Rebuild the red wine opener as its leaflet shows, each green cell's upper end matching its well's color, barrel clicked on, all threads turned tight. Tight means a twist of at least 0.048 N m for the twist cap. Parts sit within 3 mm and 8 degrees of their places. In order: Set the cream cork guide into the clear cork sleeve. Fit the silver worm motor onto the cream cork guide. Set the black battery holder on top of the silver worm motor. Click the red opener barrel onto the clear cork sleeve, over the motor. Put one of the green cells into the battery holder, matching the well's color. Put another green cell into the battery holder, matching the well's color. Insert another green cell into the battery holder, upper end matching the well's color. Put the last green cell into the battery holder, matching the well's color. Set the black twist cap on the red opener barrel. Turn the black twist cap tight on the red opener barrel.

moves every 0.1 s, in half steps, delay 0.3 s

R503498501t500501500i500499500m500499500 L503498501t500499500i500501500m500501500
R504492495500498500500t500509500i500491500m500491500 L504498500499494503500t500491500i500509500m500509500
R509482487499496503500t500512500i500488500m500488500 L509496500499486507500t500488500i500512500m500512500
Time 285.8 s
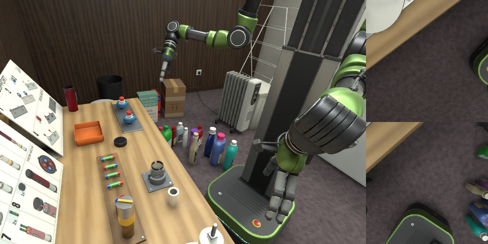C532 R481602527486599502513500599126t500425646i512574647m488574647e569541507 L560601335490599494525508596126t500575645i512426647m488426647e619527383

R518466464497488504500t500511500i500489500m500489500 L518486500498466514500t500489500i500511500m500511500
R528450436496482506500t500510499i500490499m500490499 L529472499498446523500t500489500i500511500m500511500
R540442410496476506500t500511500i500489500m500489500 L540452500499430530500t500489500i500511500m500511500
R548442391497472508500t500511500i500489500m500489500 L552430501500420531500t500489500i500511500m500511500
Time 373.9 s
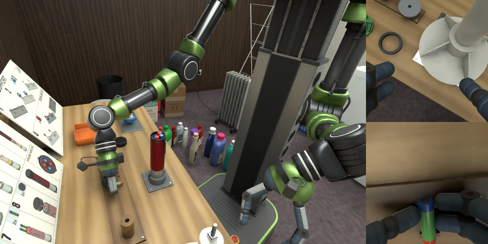C532 R451646368500600500456500590012t500486628i512516630m488513630e503562440 L549605311467585459422500562069t500544646i512457647m488457647e618579398

R502492504t500503499i500497499
R504486503t500504498i500496498m500497498
R503480501497498504500t500504498m500496498
R503468501495496507500t500505498i500496498
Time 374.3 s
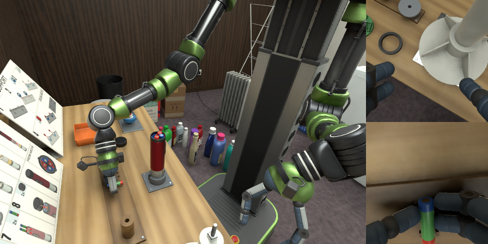C532 R451645368500600500456500590011t500486628i512515631m488513630e503562440 L549605311467585459422500562069t500544646i512457647m488457647e618579398

R506448504483490515500m500495498
R510424506472484525500t500505497i500496498
R517406512462478535500t500506497i500495498m500494498
R522396513455474543500
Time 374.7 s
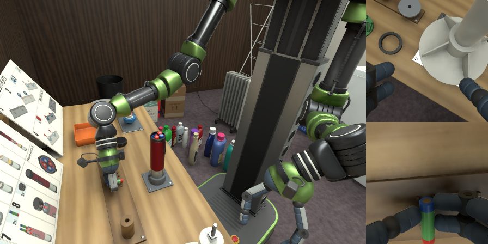C532 R451642368497600498455501589010t500487628i512514630m488513630e505564442 L549605311467585459422500562069t500544646i512457647m488457647e618579398

R529392517449472546500
R533394517448470549500
R539396519448470549500
R543400518448470549500
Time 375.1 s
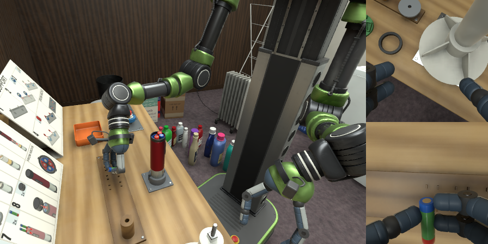C532 R453626369479594474443509582009t500487628i512514630m488513630e517573454 L549605311467585459422500562069t500544646i512457647m488457647e618579398

R549404522448470547500
R556406521448470547500
R561410523448470547500
R565416525448470549500
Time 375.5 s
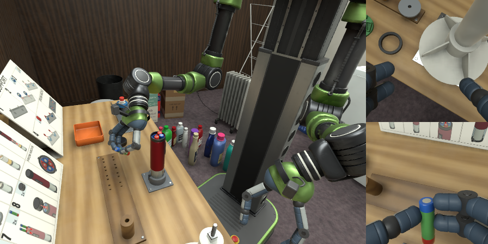C532 R459608371462573443426513566009t500487628i512514630m488513630e531578468 L549605311467585459422500562069t500544646i512457647m488457647e618579398

R572424526448470549500
R574434527448472547500
R572458526452474542500
R564482524458476537500
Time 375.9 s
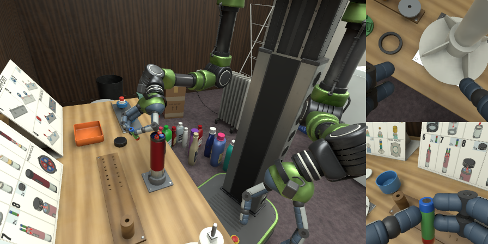C532 R469592374458541419413508548009t500487628i512514630m488513630e544579479 L549605311467585459422500562069t500544646i512457647m488457647e618579398

R545504518470482529500
R528514511480488519500
R513512504
R506506504
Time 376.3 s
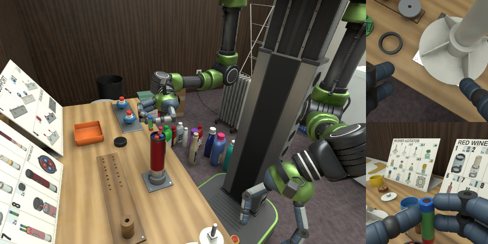C532 R481585378466507406406497534009t500487628i512514630m488513630e554578486 L549605311467585459422500562069t500544646i512457647m488457647e618579398

hold
hold
hold
hold
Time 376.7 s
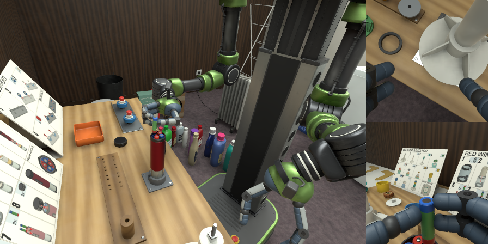C532 R484587379469500405405493531009t500487628i512514630m488513630e555578486 L549605311467585459422500562069t500544646i512457647m488457647e618579398

R500500500502500499500
R500502500504500495500
R500506500506500495500
R501508502508500494500
R501508502507500496500
R501508502505500497500
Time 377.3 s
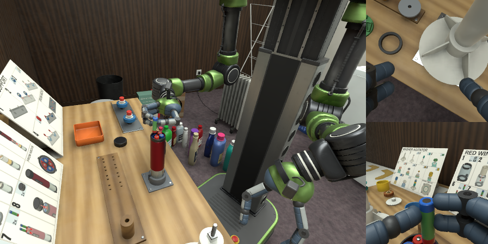C532 R484587379469501405405493531009t500487628i512514630m488513630e555578486 L549605311467585459422500562069t500544646i512457647m488457647e618579398

R501510502
R501510502
R501510502
R501510502
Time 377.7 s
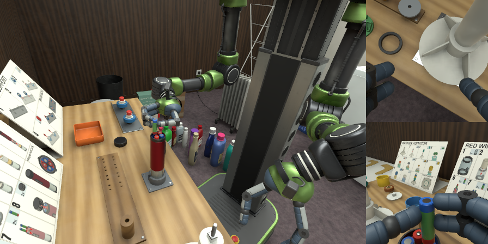C532 R484588379469506405405495530009t500487628i512514630m488513630e555578486 L549605311467585459422500562069t500544646i512457647m488457647e618579398

R501510502
R501510502
R501510502
R501510502
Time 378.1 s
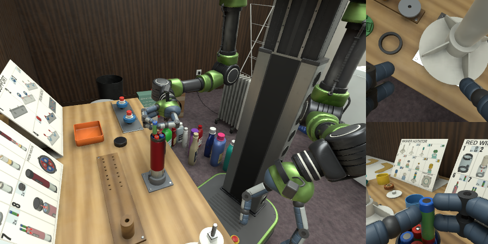C532 R484590379469506405405495530009t500487628i512514630m488513630e555578486 L549605311467585459422500562069t500544646i512457647m488457647e618579398

R501508502
R501506502
Ri500494498m500493497
Rt500505498i500496499m500495498
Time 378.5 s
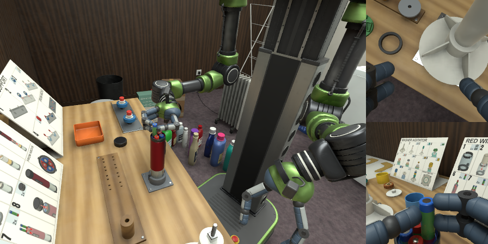C532 R484592379469506405405495530009t500487628i512514630m488513630e555578486 L549605311467585459422500562069t500544646i512457647m488457647e618579398

Rt500502499i500499499m500498499
Rt500499500i500501500m500501500
Rt500498500i500502500m500502500
Rt500497500i500503500m500504500
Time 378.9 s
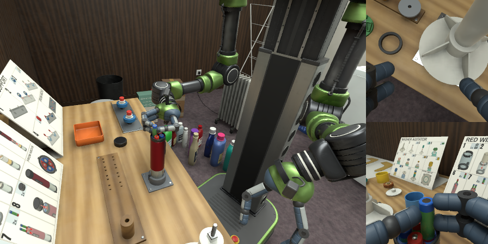C532 R483593379469506405405495530009t500487628i512514630m488512630e554578486 L549605311467585459422500562069t500544646i512457647m488457647e618579398

Rt500497500i500504500
Ri500502500m500504500
Rt500498500
Rt500498500
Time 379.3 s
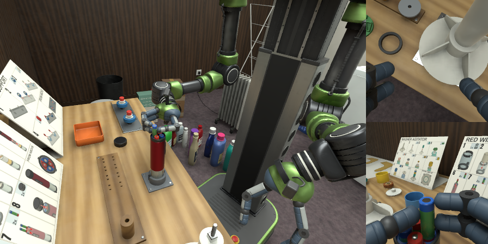C532 R483593379469506405405495530014t500485629i512516631m488515631e554578486 L549605311467585459422500562069t500544646i512457647m488457647e618579398

hold
Rt500499501
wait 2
Rt500497502i500503502m500502502
Rt500485511i500514511m500514511
Rt500465517i500534517m500534517
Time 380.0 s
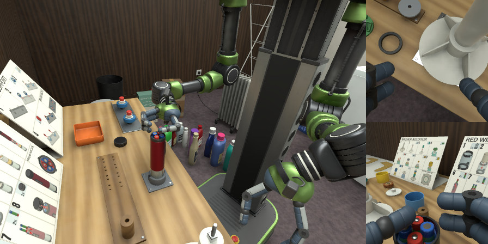C532 R483593379469506405405495530020t500481630i512518631m488518631e554578486 L549605311467585459422500562069t500544646i512457647m488457647e618579398

Rt500453514i500543514m500543514
Rt500460506i500538506m500538506
Rt500477499
Rt500490498i500514498m500513498
hold
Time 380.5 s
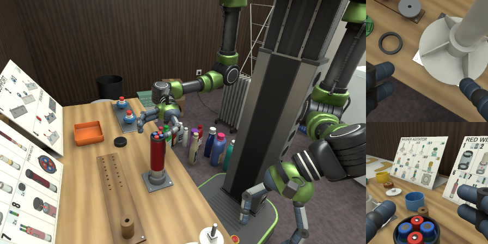C532 R483593379469506405405495530082t500449647i512548648m488548648e554578486 L549605311467585459422500562069t500544646i512457647m488457647e618579398

Ri500504499m500504499
R503496501 L501494502
R503484501e500486500 L501484502e500486500
R503466501e500468500 L501466502e500468500
